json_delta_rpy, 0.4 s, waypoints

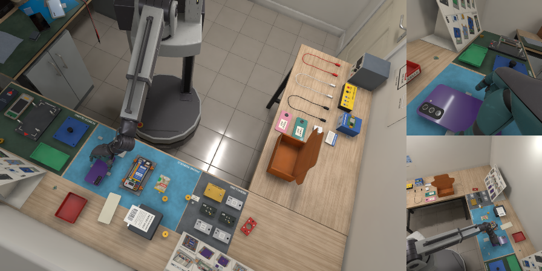R 680 -242 45, 39 -16 -91, -40 -92 -1, 52, tips 15 -1 123, 16 96 121, 6 36 86, -9 31 78, -18 32 70. Base. Camera 1043 123 1272, -40 10 -91, 0 99 11

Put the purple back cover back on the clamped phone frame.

{"arm": {"position": {"x": 1.7, "y": -0.5, "z": -28.3}, "rotation": {"roll": 0.6, "pitch": -0.4, "yaw": 0.0}, "grip": 0.61, "thumb": {"thumb_x": 0.1, "thumb_y": -1.2, "thumb_z": -1.2}, "index": {"index_x": 0.1, "index_y": 3.3, "index_z": -0.9}, "middle": {"middle_x": 0.0, "middle_y": 0.4, "middle_z": 1.0}, "ring": {"ring_x": 0.5, "ring_y": 0.0, "ring_z": 0.3}, "little": {"little_x": 1.0, "little_y": 0.0, "little_z": 1.1}}, "base": {"forward": 0.3, "left": -0.6, "turn_left": 0.0}}
